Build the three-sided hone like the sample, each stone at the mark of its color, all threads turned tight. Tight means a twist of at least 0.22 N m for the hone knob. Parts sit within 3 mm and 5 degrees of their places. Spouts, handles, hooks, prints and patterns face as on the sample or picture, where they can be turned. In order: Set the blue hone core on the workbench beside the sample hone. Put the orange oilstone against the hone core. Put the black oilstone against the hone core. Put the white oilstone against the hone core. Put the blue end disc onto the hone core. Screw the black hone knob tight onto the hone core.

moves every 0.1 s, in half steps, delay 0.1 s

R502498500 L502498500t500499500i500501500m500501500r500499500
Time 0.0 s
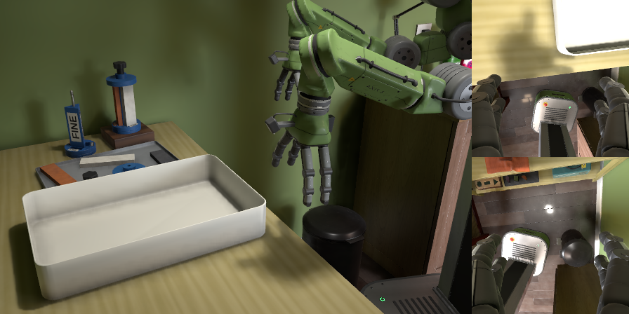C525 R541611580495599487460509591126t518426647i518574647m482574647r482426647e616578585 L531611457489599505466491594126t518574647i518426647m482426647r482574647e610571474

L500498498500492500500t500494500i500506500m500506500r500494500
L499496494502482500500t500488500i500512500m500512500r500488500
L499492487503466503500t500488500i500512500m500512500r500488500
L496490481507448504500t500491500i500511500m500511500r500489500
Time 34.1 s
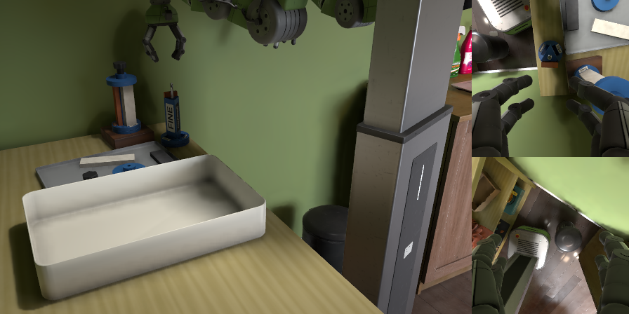C525 R535582652487599496548510587126t518426647i518574647m482574647r482426647e585548596 L445581598503600494407501462048t518532647i518468647m482469646r482531647e494535546

hold
hold
hold
L502498490505510503500m500499500r500501500
L502502480509522508500
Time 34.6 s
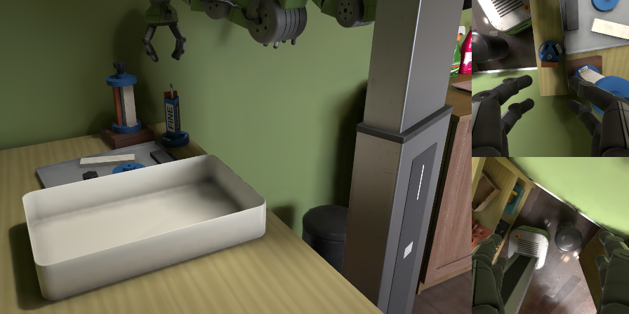C525 R535582652487599496548510587126t518426647i518574647m482574647r482426647e585548596 L445581598503600494407501462048t518532647i518468647m482469646r482531647e494534546

L501506466511538515500
L500508455515552517500m500499500r500501500
L501514449512564519500
L499518447508570520500
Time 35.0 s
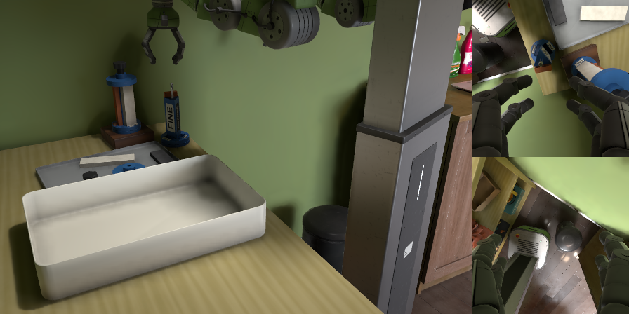C525 R535582652487599496548510587126t518426647i518574647m482574647r482426647e585548596 L445583592494600503401494487048t518532647i518468647m482468646r482532647e500541537

L498524451502572521500
R500498500 L498528453496572518500
L499534457491572514500
L499536459487572512500
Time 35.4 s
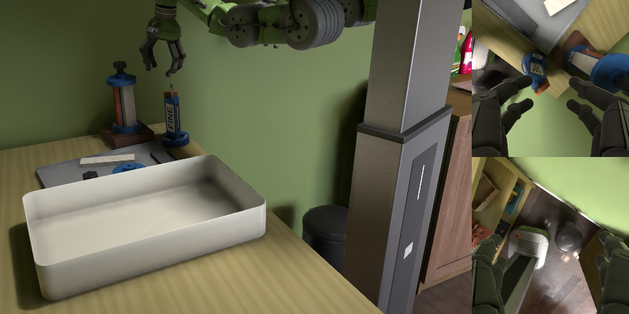C525 R535582652487599496548510587126t518426647i518574647m482574647r482426647e585548596 L444587582483598511410480538048t518532647i518468647m482468646r482532647e509548525

L498538461484572507500
L497540465481572502500
L499542467478572499500
L498544471477572495500
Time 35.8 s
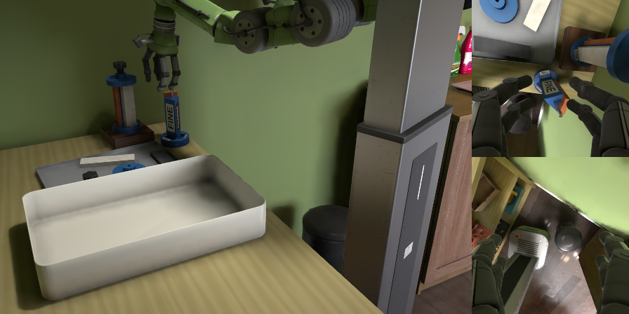C525 R535581652487599496548510587126t518426647i518574647m482574647r482426647e585548596 L443596574484598509443483580048t518532647i518468647m482468646r482532647e512550521

L498546473476570489500
L497548475475570484500
L499548477477568483500
L499548477478568479500
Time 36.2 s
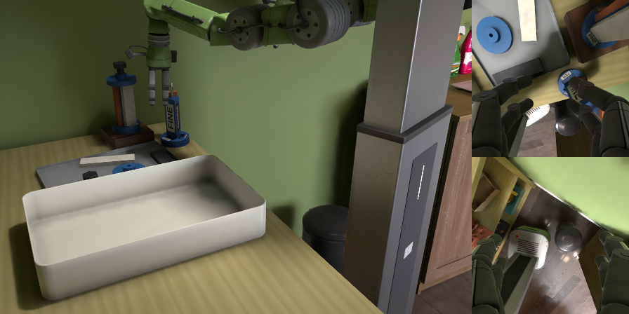C525 R535581652487599496548509587126t518426647i518574647m482574647r482426647e585548596 L443606568494600498490502599048t518532647i518468647m482468646r482532647e508548523

L497548477480568477500
L499548477483568474500
L499548477484568472500
L498548479486566470500
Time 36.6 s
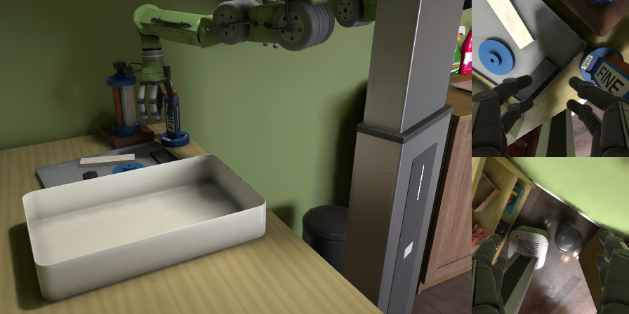C525 R535581652487599496548509587126t518426647i518574647m482574647r482426647e585548596 L443617563506598483540513591048t518532647i518468647m482468646r482532647e500545528

L498546481490562469500
L498542481492556470500
L499530484495542474500
L501520488498528483500
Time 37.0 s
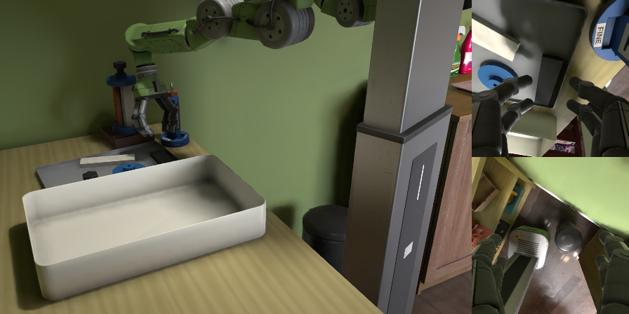C525 R535582652487599497548509587126t518426647i518574647m482574647r482426647e585548596 L442627559518594469578506562048t518532647i518468647m482468646r482532647e491544535

L501508494500514492500
hold
L502498498
hold
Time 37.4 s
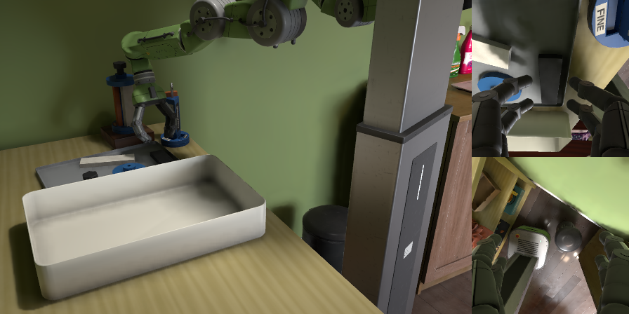C525 R535581652487599496548509587126t518426647i518574647m482574647r482426647e585548596 L442629558521591466586499552048t518532647i518468647m482468646r482532647e488545537

L500500498
Re498498502 L497510493e498518498
L494520489500500502500e499528496
Re498500502 L495528485e499534496
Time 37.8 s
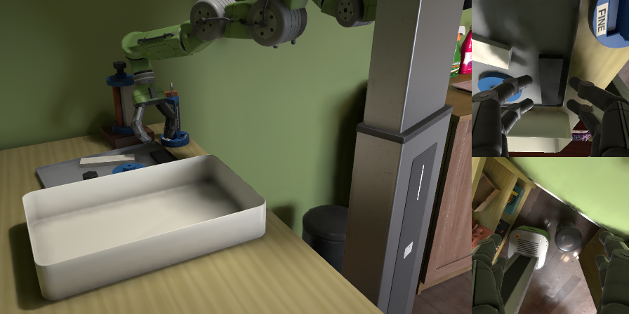C525 R535581652487599496548509587126t518426647i518574647m482574647r482426647e585548596 L442630557521592466586500552048t518532647i518468647m482468646r482532647e488546536

Re498498502 L495530487e497534497
L498528491e496528499
Re498500502 L499524496500498500500e496522501
L497512495500496502500e496514501
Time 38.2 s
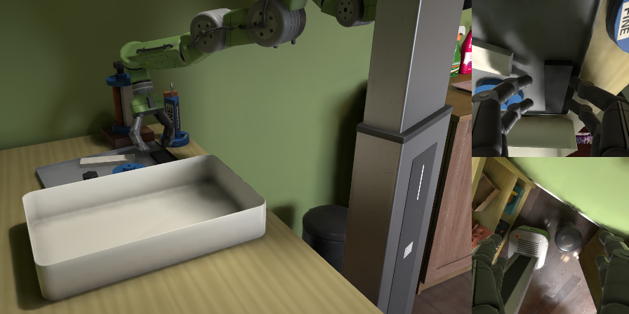C525 R535581652487599496548509587126t518426647i518574647m482574647r482426647e585548596 L441637555521591465586500552048t518532647i518468647m482468646r482532647e488553535

L495502493500492502500e494508499
L492498490500488500500e489502496
L488498487500484500500
L488498487500486500500t501500500
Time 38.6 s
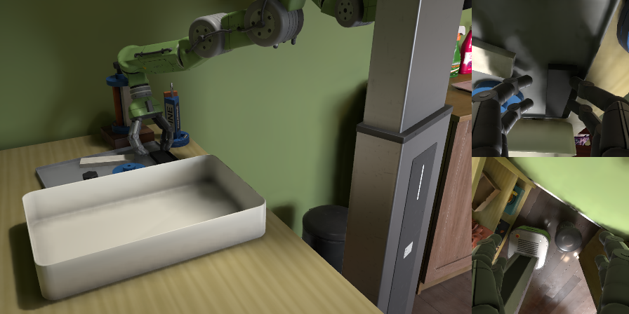C525 R535582652487599496548510587126t518426647i518574647m482574647r482426647e585548596 L439638554523591466582501557048t518532647i518468647m482468646r482532647e486555535

L493498492500490500500t501499500i500502500m500502500r500498500
L507498504t500495499i500506499m500505499r500494499
L520500512t500490498i500513497m500512498r500487497
L518500510t500499500i500499500m500500501r500499500
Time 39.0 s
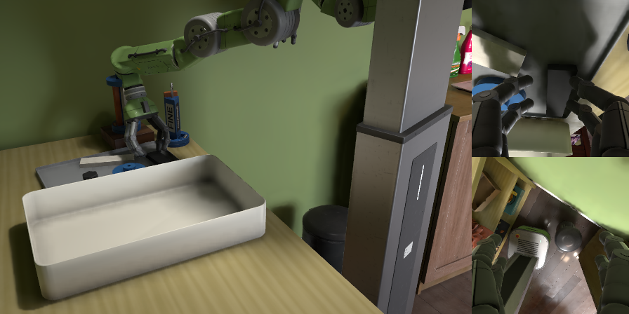C525 R535581652487599496548509587126t518426647i518574647m482574647r482426647e585548596 L438638553525591468578500563046t519531647i518470647m482469646r482531647e484555534

Li500496501m500497501r500504501
hold
hold
L502502502502502500500r500501500e495490505
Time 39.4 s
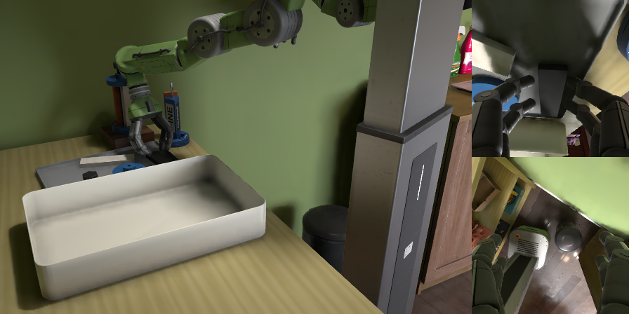C525 R535581652487599496548510587126t518426647i518574647m482574647r482426647e585548596 L440638554525591468578501563043t519530647i518470647m482470647r482529647e486555535

L503506505502502498500
L503512503
L502514498
L500508498
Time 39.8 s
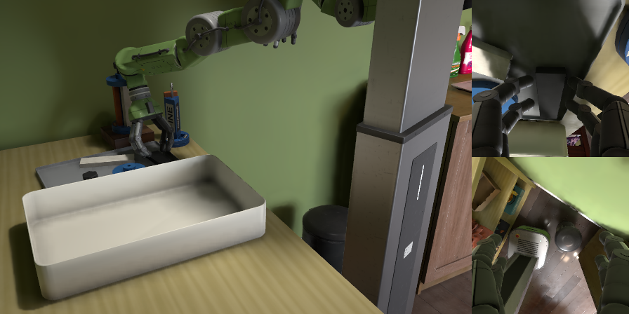C525 R535582652487599496548509587126t518426647i518574647m482574647r482426647e585548596 L440640555526591468579500562044t519530647i518470647m482470647r482530647e485554536

hold
hold
Lt500497500i500503500m500503500r500497500
Lt500495500i500505500m500505500r500495500
Lt500495500
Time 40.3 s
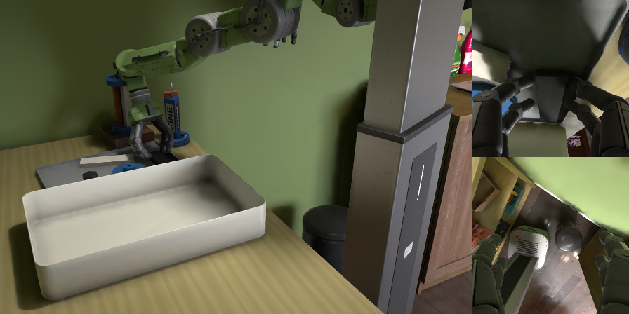C525 R535581652487599496548509587126t518426647i518574647m482574647r482426647e585548596 L440641555525591468578500562043t519530647i518470647m482470647r482530647e485554536

Lt500495500i500505500m500505500r500495500
L504500499t500499500i500501500m500502500r500498500
Lt500495498i500508498m500507498r500493498
Lt500490497i500515496m500513496r500487496
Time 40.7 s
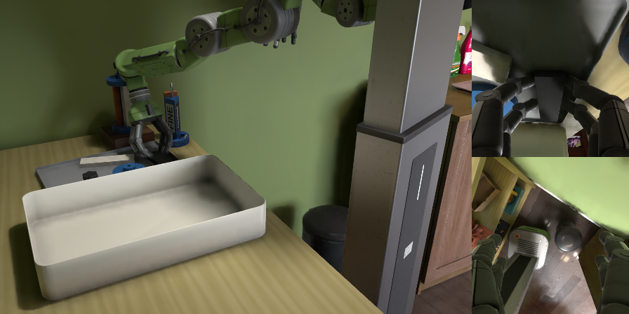C525 R535581652487599496548509587126t518426647i518574647m482574647r482426647e585548596 L440641555525592468578500562037t519526647i518472647m482475647r482525647e485554536

Lt500487496i500520494m500517494r500483494
Lm500512496r500488496
Lt500486496i500522494m500509497r500491497
Lt500488496i500518495m500501500r500499500
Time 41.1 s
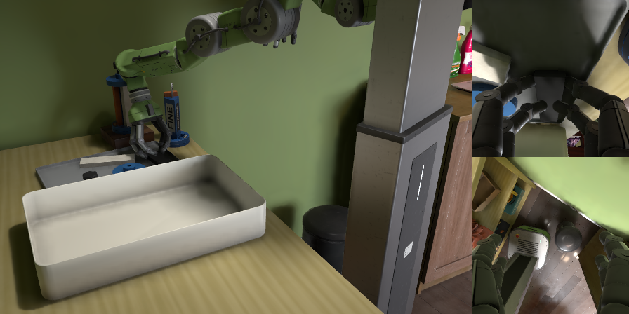C525 R535581652487599496548509587126t518426647i518574647m482574647r482426647e585548596 L440641555525591468578500562035t519524646i518473646m482490642r482510642e485555536

Lt500487496i500519494m500501500r500499500
Lt500488497i500518495m500499501r500501501
L502498498t500493498i500511498m500493503r500507503
L502486498
L503472497t500493498m500493502r500507502
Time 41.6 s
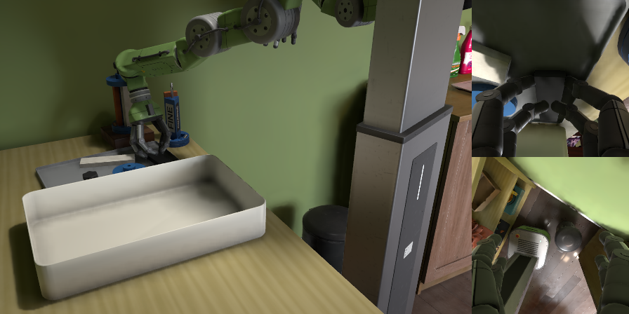C525 R535581652487599496548509587126t518426647i518574647m482574647r482426647e585548596 L441641555525591468579500562035t519524647i518473646m482489643r482511643e485555536

L503458495
L506452493
L508450491t500492498i500513497m500502500r500498500
L508450490t500490497i500515496m500504499r500496499
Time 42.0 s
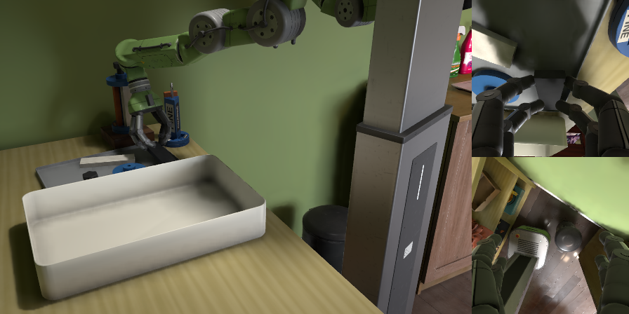C525 R535581652487599496548510587126t518426647i518574647m482574647r482426647e585548596 L441633554525592469579500562035t519524647i518473647m482484644r482516644e487552534

L511444486t500489497i500517495m500506498r500494498
L514438483t500488497i500519495m500506498r500494498
L520434474t500486496i500521494m500506498r500494498
L525432469500498500500i500521493m500505498r500495498
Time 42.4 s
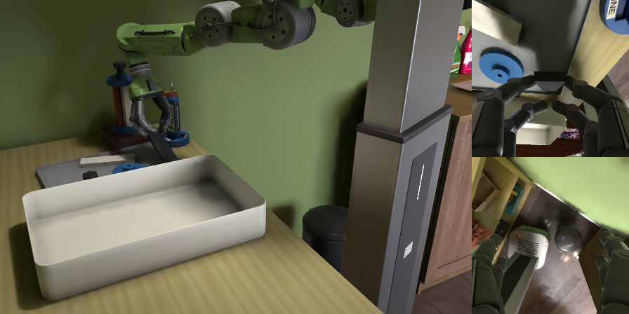C525 R535581652487599496548510587126t518426647i518574647m482574647r482426647e585548596 L443621551525592469579500562034t519524647i518474647m482490642r482510642e491547531

L528426473499488504500e534474475
L530422486500476508500e536482477
L537432516503464515500e541492482
Re500500502 L547448549508456520500e543506489
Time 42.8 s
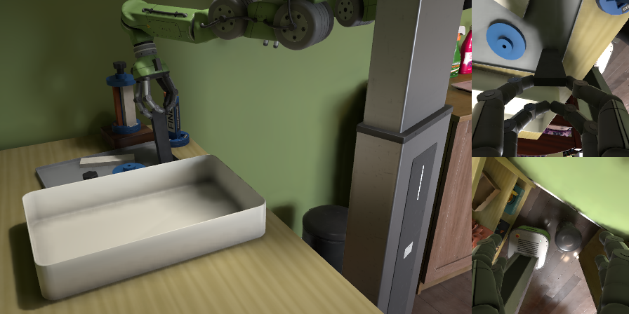C525 R535581652487599496548509587126t518426647i518574647m482574647r482426647e585547596 L449606547523593473571503571034t519524647i518474647m482493641r482507641e499542525

L555466575511454523500
L558480590513454525500
L562494593515456524500
L561502589516462522500
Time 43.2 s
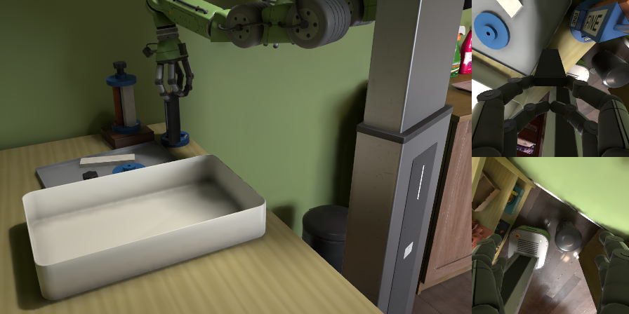C525 R535581652487599496548509587126t518426647i518574647m482574647r482426647e585547596 L460600564512598487543507590034t519524647i518474647m482493641r482507641e509547523

L548508580513466517500
L534508571512470513500
L521504556510476510500
L514500540509482506500
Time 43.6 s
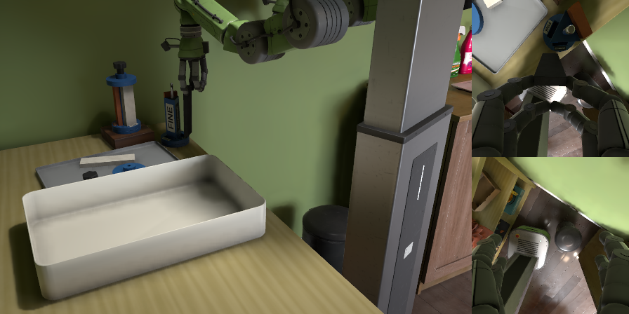C525 R535581652487599496548509587126t518426647i518574647m482574647r482426647e585547596 L469601581502600497520502598034t519524647i518474647m482493641r482507641e515557524

L506498520505490503500
hold
hold
L503498497
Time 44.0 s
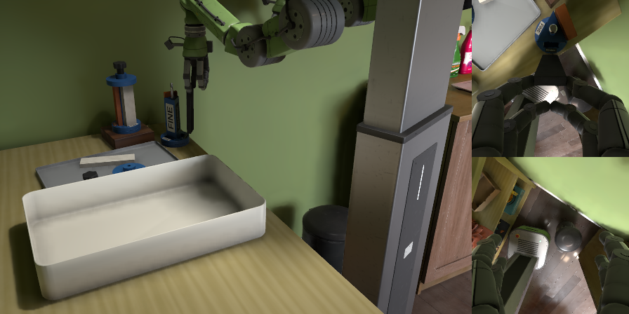C525 R535582652487599496548510587126t518426647i518574647m482574647r482426647e585547596 L470601585500600500514500599034t519524647i518474647m482493641r482507641e515559526

L500498498t500483494i500524491m500504498r500496498
L490500506498502502500t500475490i500534485m500514493r500486493
L481502512493502503500t500474489i500536484m500515492r500485492
L474504517489502504500t500472489i500538484m500516492r500484492
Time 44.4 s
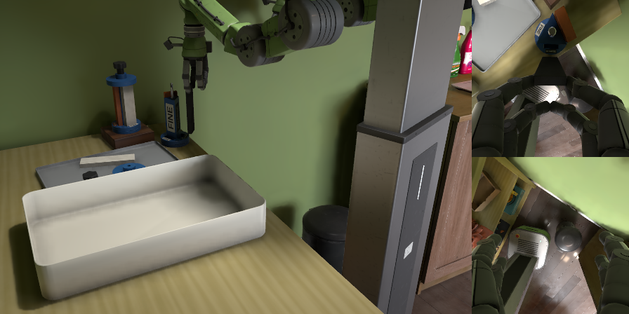C525 R535581652487599496548509587126t518426647i518574647m482574647r482426647e585547596 L468602586500600499514501599033t519524647i518474646m482494641r482506641e514559527

L471506518489502504500i500538483
L478508518491502504500
L485508513494502507500
L493510505496500507500
